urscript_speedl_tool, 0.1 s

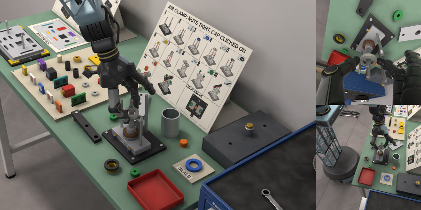R -52 851 1119, 32 94 -12, 35 0 94, 44, tips 0 -35 175, 30 105 171, 0 32 178, -30 106 171. Base. Camera 981, 2 60 80, 100 -4 0

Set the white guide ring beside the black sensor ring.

speedl(in_tool([-0.069, -0.004, -0.183, 0.00, 0.00, 0.00]), a=5)
rq_move(207)
set_thumb([0.000, 0.000, 0.000])
set_index([0.000, 0.000, 0.000])
set_middle([0.000, 0.000, 0.000])
set_ring([0.000, -0.020, 0.003])
set_base([0.000, 0.000, 0.00])
